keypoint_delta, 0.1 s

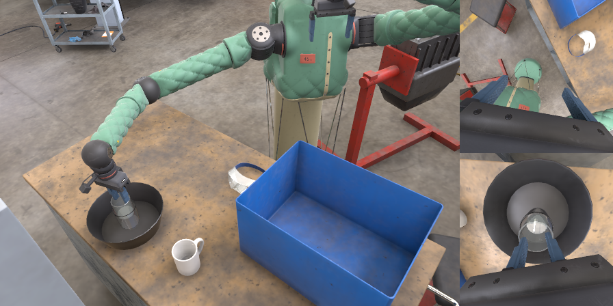R -434 891 781, 6 100 2, -91 5 41, 36. L 298 513 1122, 0 100 0, -100 0 -6, 110. Camera 1035, -5 67 74, 100 7 0

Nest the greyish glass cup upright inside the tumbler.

R500524501506499496496500501 L500500500500500500500500500
